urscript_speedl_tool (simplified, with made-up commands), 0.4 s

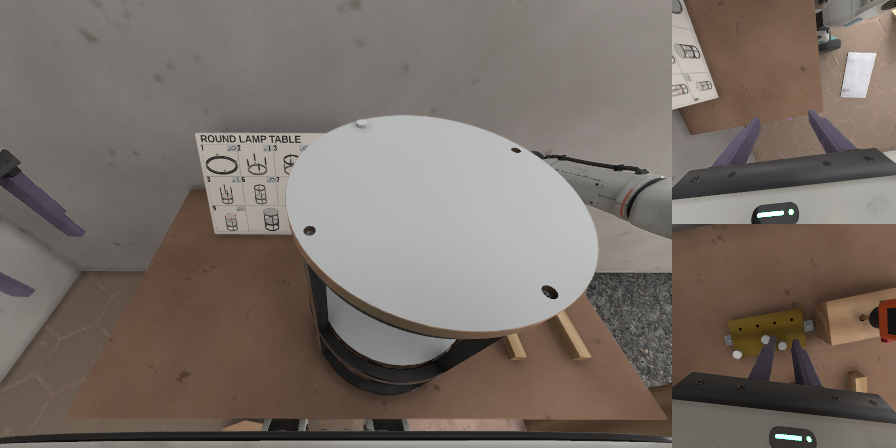R 395 580 456, 5 99 13, 95 0 -32, 29. L -421 312 200, 0 100 0, -4 0 -100, 90. Base. Head 0 50. Camera 1243, 0 77 64, 100 0 0

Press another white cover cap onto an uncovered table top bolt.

right: speedl(in_tool([-0.002, -0.001, 0.011, 0.00, 0.00, 0.00]), a=5)
right: rq_move(197)
left: speedl(in_tool([0.000, 0.000, 0.000, 0.00, 0.00, 0.00]), a=5)
left: rq_move(76)
set_base([0.000, 0.000, 0.000])
set_head([0.00, 0.00])
